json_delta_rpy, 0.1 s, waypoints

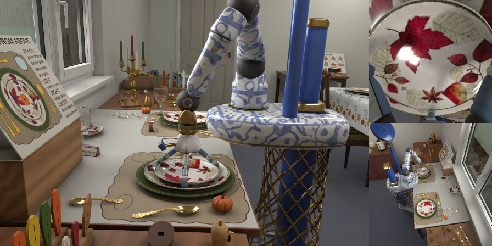R 305 288 11, 0 1 -100, -6 -100 -1, 142, tips 0 -112 126, 99 61 123, -99 60 123. Base. Camera 319 1305 457, 0 -97 -25, -100 0 2

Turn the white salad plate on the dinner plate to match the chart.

{"arm": {"position": {"x": -1.4, "y": -0.5, "z": 0.9}, "rotation": {"roll": -0.6, "pitch": 0.1, "yaw": -2.2}, "thumb": {"thumb_x": 0.0, "thumb_y": -0.4, "thumb_z": 0.3}, "index": {"index_x": 1.2, "index_y": -14.6, "index_z": 5.3}, "middle": {"middle_x": 0.5, "middle_y": -12.6, "middle_z": 5.4}}, "base": {"forward": -0.1, "left": 0.3, "turn_left": 0.0}}
